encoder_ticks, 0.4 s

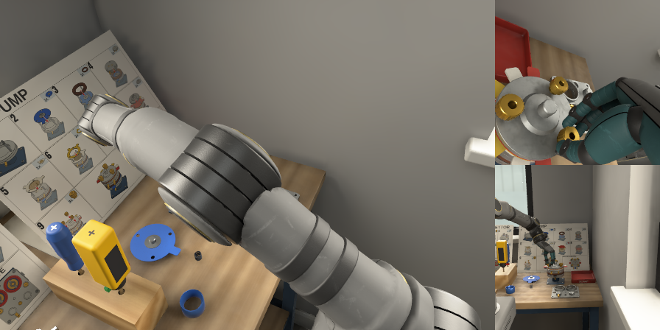R joints -6 48 -32 72 -11 81 117, 479 -205 106, 0 0 -100, -70 -72 0, 11, tips 13 26 104, 20 50 105, 5 51 105. Torso joints 573. Base. Camera 143 204 638, 33 -64 -69, -90 -43 -3
1985,2590,1689,2873,1926,2969,3382,11,13,26,104,20,50,105,5,51,105,573,0,0,2048

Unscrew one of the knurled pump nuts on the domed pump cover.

1924,2349,1698,3241,1683,2493,3038,0,15,46,98,19,43,103,5,43,102,573,0,0,2048
